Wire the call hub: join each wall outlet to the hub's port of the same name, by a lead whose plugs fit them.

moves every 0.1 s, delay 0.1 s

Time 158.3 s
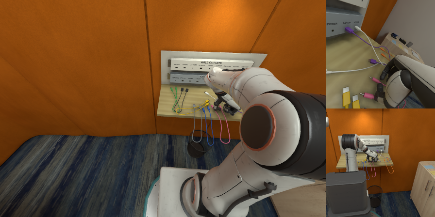C548 R596635367499600504600501491003t524549655i525585656m509562600r486557593l469557581e543531268

Rm500500503l501500502
Rm500501503
R500496499i500499500l501499501
R500491499l501499501
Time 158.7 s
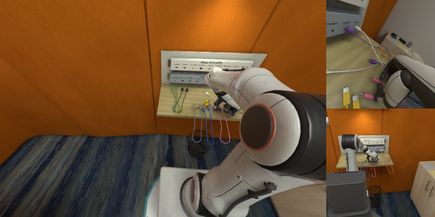C548 R596635367499600504600501491004t524548655i525586656m509561604r486557594l469557583e543531268

R500486496
R500484493
R500488494
R500494497
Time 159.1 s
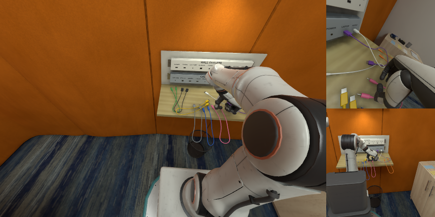C548 R596630366499600504600501491004t524548655i525585657m509562605r486557594l470556584e542531265

hold
hold
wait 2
R500500500
R501500500
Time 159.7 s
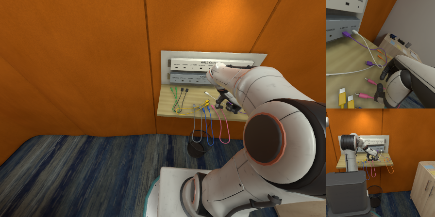C548 R596629365499600504600501491004t524548655i525585657m509562605r486557594l470556584e542531264

hold
hold
R507492504500493499500t500499500i500501500
R514486508500485497500t500493500i499507500
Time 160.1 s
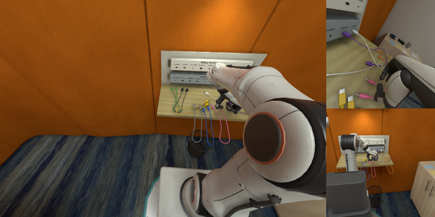C548 R596629365499600504600501491004t524548655i525585657m509562605r486557594l470556584e542531264

R520487512500483497500
R522493515501483498500
R525497519501483499500
R527500520501482499500
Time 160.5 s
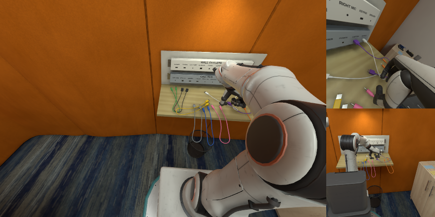C548 R606625371502600504598498518014t524542655i524592657m509562605r486557594l470556584e542531263

R525501518501484500500
R519501515501488500500
R511500509501493499500
hold
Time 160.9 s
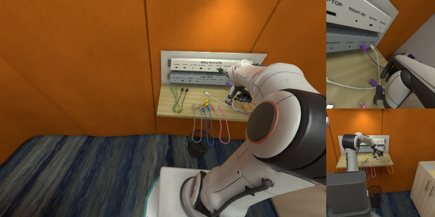C548 R615625378500600503593499537015t524542655i524592657m509562605r486557594l470556584e545531268

R500499499
hold
R499500501
R496503508500497502500
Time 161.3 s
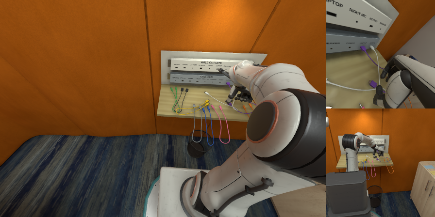C548 R616625379501600504592497539015t524542655i524592657m509562605r486557594l470556584e545531268

R494508514499493503500
R497514511499495502500
R500516503500498501500
R501516498
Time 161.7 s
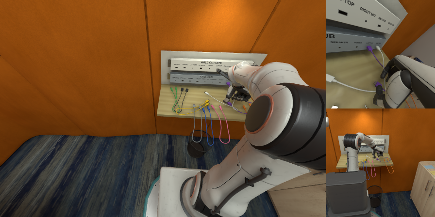C548 R614630384498600503589501545015t524542655i524592657m509562605r486557594l470556584e547532272

R502512498
R502510499
R501510499
hold
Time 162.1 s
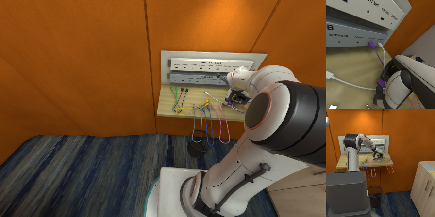C548 R615635383498600503589501546015t524542654i524592657m509562605r486557594l470556584e548532274

R500503499i500499500
Rt500507501i500495500
Rt500506501
Rt500499501i500495500
Ri501494500
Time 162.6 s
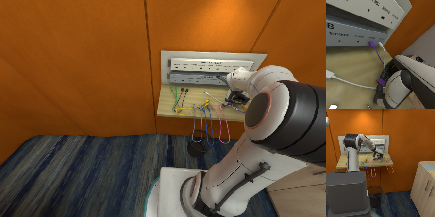C548 R615635383498600503589501546010t524545654i525589657m509562605r486557594l470556584e548533274

Rt500498500i500499499
Rt501503500i501496498m500500498r500500499l500500499
Rt501507499i501493497m500499495r500500496l501500496
Rt501509498i501491496
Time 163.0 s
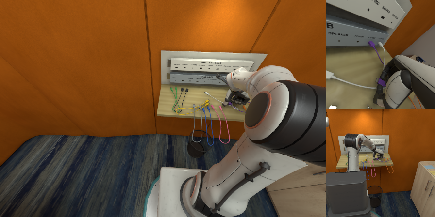C548 R615636383498600503589501546009t524544653i525586656m509562605r486557593l470556584e548533274

Ri501493497m500500495r500500496l501501496
Rt501508498m500500495r500500496l501501496
Rm500500496r500501496
Rm500500496r500501496l500501497
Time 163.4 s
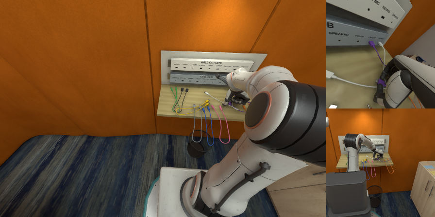C548 R615636383498600503589501546005t525546652i526583655m509562599r486557589l470557579e548533274

Rt501508499i502492497m500500496r500501496l500501497
Rm500500496r500501496l500501497
Ri501492497m500501496r500501496l500501497
hold
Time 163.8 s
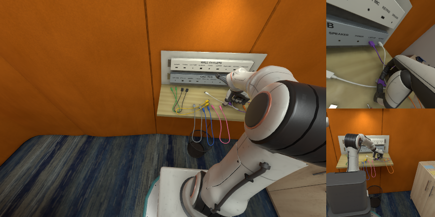C548 R615636383498600503589501546004t525547653i526583656m509562592r486558583l470558574e548533274

Rt501508498i501491496m500502498r499502498l500501499
hold
R500501499
R500496499
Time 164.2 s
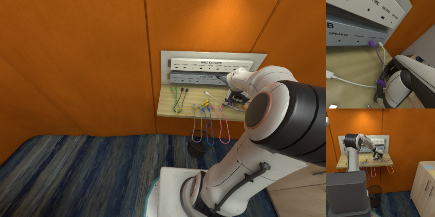C548 R615636383498600503589501546005t525547653i525583657m509564589r486560580l469559572e548533274

R499493499500499500500
R495492496500494500500t501509498r500502499
R491494492500488500500
R488497490500484500500
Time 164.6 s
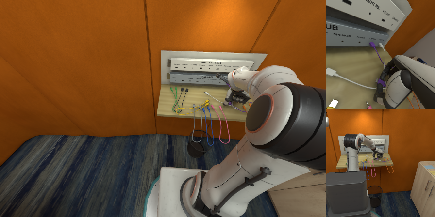C548 R613633382497600503586501551005t525548654i525583657m509564589r486561579l469559572e547532272

R488499488500484500500
R489499486501486500500
R492499484501489501500
R495500483500491501500
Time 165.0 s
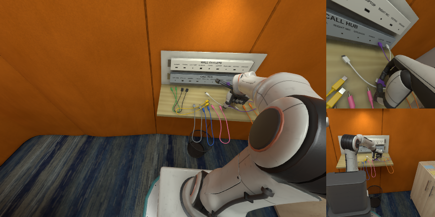C548 R608633377498600503572500569005t525548654i525583657m509564589r486561579l469559572e544531264

R498501484500493501500
R499503487500494501500
R499504491
R499502496500499500500
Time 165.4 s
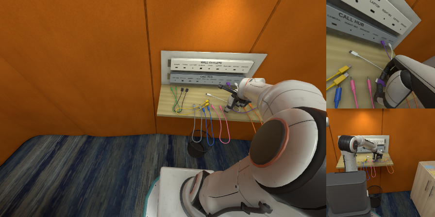C548 R607634371497600503565500576005t525548654i525583657m509564589r486561579l469559572e541531259

R500500499
hold
hold
R501499494500505500500
R502499489500510500500
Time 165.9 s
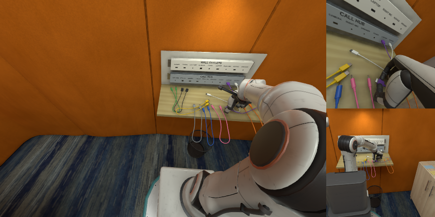C548 R607634370497600503565500576005t525548654i525583657m509564589r486561579l469559572e541531258

R503499488500511500500
R503500490499510500500
R501503493499506500500
R500505497t500507497i501492496
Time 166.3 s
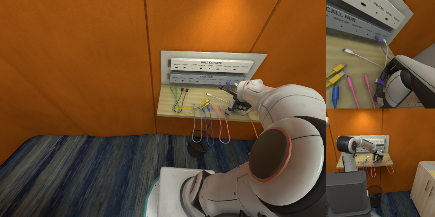C548 R608634366497600503574500567005t525548654i525583657m509564589r486561579l469559572e539531256

R500504499t500502499i500497499
Rt500499500i500501500
Rt500499500
Rt500498501i500502500
